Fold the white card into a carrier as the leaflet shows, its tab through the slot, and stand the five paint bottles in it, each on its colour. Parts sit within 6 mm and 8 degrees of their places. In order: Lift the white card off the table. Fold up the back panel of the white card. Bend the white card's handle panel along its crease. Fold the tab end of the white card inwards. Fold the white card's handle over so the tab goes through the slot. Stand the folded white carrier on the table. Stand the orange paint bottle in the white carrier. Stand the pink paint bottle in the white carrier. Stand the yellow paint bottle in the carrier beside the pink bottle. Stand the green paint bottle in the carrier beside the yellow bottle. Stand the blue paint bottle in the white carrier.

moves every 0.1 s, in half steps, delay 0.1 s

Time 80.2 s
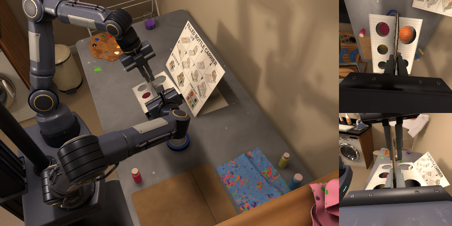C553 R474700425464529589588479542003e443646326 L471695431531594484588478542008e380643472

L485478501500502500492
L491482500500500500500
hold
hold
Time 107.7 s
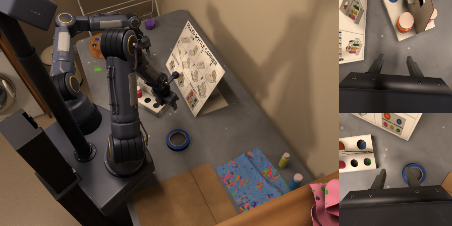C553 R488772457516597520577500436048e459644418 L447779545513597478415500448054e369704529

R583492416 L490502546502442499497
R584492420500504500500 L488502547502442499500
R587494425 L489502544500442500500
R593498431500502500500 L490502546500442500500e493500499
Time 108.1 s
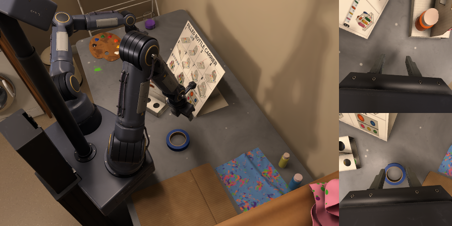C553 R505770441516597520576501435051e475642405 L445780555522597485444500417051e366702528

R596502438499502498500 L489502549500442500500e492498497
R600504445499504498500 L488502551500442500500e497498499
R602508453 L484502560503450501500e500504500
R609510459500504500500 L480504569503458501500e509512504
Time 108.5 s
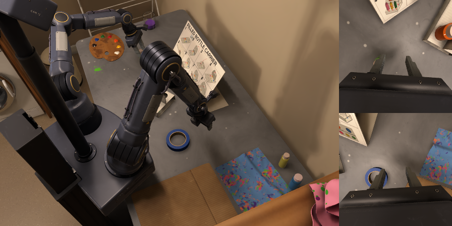C553 R526771429517597519575500433051e489644395 L442781567525597495481500402051e365702528

R611512462 L480504565500474500500
R606512465 L487502548
R606514465500502500500 L493502526
R610514465502504499500 L496500509
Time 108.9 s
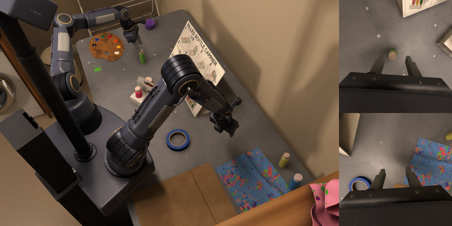C553 R549774422517597519573500432051e502651388 L440782578526597498493500400051e367705529

R610514465e551544489
R609512466499504498500e549546495
R607512467e549550495
R607512467e552556491
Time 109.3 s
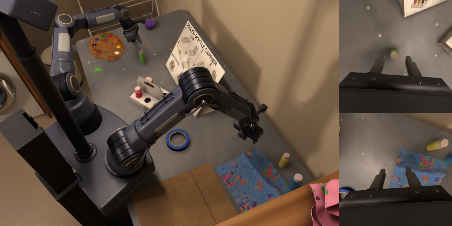C553 R572777415518597518572500430051e513661386 L439782578526597498493500400051e367705529

R607514467e550562492
R609512466e550570492
R603512469502502499500e546574494
R597510470
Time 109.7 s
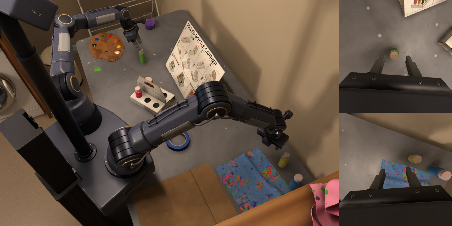C553 R594780408517597518572500430051e523675383 L439782578526597498492500400051e367705529

R577508475
R554504483 L499498498
R528500492
hold
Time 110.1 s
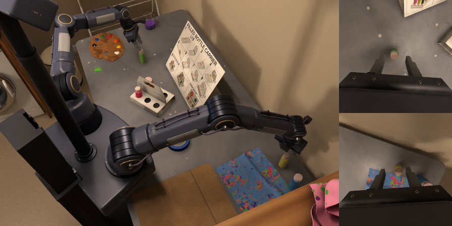C553 R607782404518597519571501430051e529686383 L439782578526597498492500400051e367705529

R499498498
hold
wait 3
R498498501
hold
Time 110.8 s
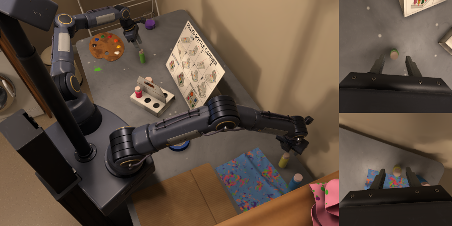C553 R607782404518597519571500430051e529686383 L439782578526597498492500400051e367705529

hold
hold
R496518493 L503518501
R495538487 L508538503
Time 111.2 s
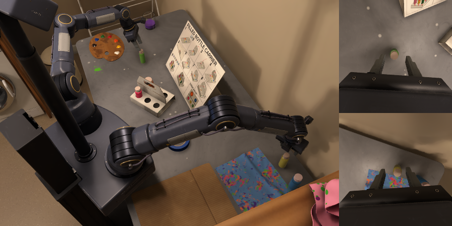C553 R607783404518597519571500430051e529686382 L440783578526597498493500400051e368706529

R494560488 L507558501
R495566491 L504566500
R496560493 L500558500
R498542496 L500542500
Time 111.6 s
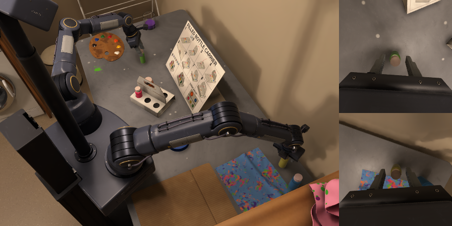C553 R606796402518597519571500430051e532694382 L441796579526597498492500400051e371713530

R499520498 L499520498
R497506499
hold
R497498499500500500497 L497498499500500500497
hold
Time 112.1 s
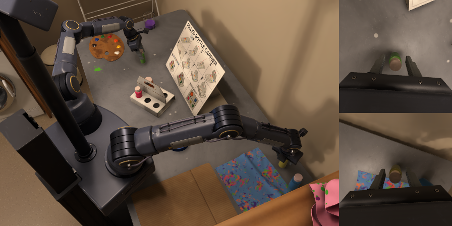C553 R606799402518597519571500430051e532696382 L441799579526597498493500400051e371715530

hold
R499498498500500500497
L499498498500500500497
R499498498500500500497
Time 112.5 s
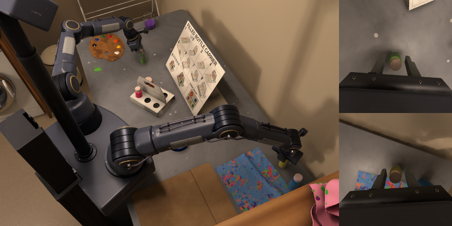C553 R606799402518597519571500430045e532696382 L441799579526597498492500400046e371715530

L499500498500500500497
R497498499500500500497
L499498498502500499497
R500498500500500500497
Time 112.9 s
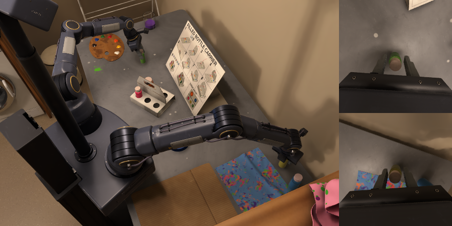C553 R606799402518597518571500430039e532696382 L441799579526597498492500400040e371715530

L497498499500500500497
R497498499500500500497
L499498498500500500497
R499498498500500500497 L499498498
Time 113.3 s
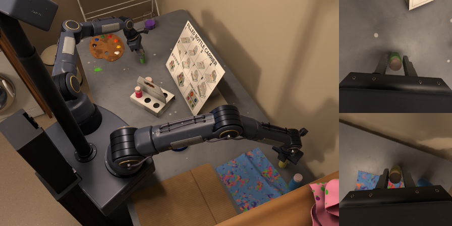C553 R606799402518597518571500430033e532696382 L441799579526597498492500400034e371715530

L499498498500500500497
R499500498500500500497
L499498498500500500497
R497498499501500497497
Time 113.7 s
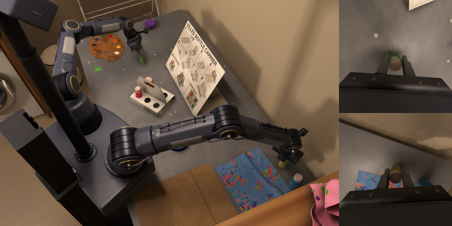C553 R606799402518597518571500430028e532696382 L441799579526597498493500400030e371714530

L497500499500500500497
R497498499500500500497
hold
L499500498500500500497
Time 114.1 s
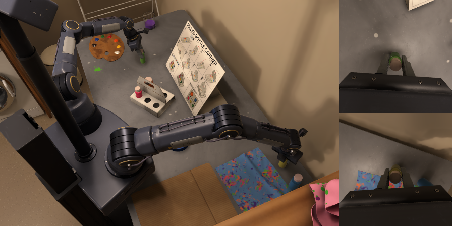C553 R606799402518597518571500430028e532696382 L441799579526597498493500400030e371715530

R499498498500500500497
hold
hold
R497476499 L499480498
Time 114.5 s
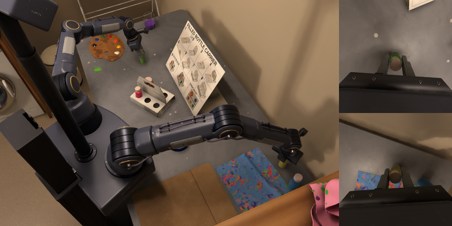C553 R606799402518597518571500430028e532696382 L441799579526597498493500400030e371715530

R494456501 L499458498e492484497
R483440507 L502438490502498499500
R465444516 L503434476500492500500
R440458531 L512438453500476500500
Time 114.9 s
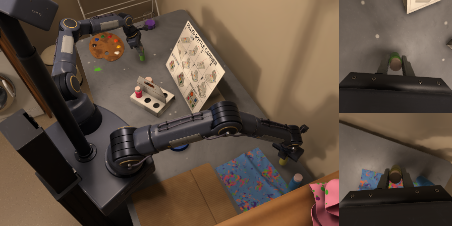C553 R604790403518597518571500430028e529686382 L441790577526597499494500400030e368708529

R416476542500498500500 L518444434500460500500
R402484549 L519446420500450500500
R397486549 L521446415500448500500
R397488549500498500500 L521450415499446498500e510418472
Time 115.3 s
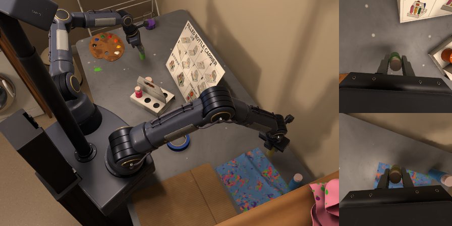C553 R587785412518597519572500430028e521672386 L445779563525597506522501402030e366689525

R396488552 L523450414499446498500e518422470
R400488550501498502500 L520452417500454500500e523432470
R400486550501496502500 L519454425500466500500e525440471
R399488548 L515464438500480500500e517458477
